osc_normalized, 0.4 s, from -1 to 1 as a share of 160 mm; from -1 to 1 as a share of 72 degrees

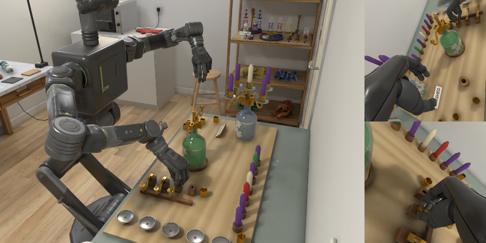R 451 -194 825, 1 0 -100, 100 0 1, 6, tips 16 35 125, 21 57 126, 4 55 125, -12 54 122, -28 52 109. L 380 257 1056, 0 0 -100, -64 76 0, 47, tips 14 -16 124, 24 -78 125, 6 -77 125, -10 -40 66, -21 -39 60. Base. Camera 805 -1046 1571, -32 82 -48, 93 36 -2

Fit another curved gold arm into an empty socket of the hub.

[0.027, 0.184, 0.360, -0.003, 0.003, 0.266, 1.00, -0.004, 0.011, -0.003, -0.001, -0.010, -0.008, 0.000, 0.000, 0.000, -0.002, -0.007, -0.006, 0.000, 0.000, 0.000, 0.000, 0.000, 0.000, 0.000, 0.000, 0.000, 0.03, 0.000, 0.000, 0.000, 0.000, 0.000, 0.000, 0.000, 0.000, 0.000, 0.000, 0.000, 0.000, 0.000, 0.000, 0.000, 0.000, 0.000, 0.000]
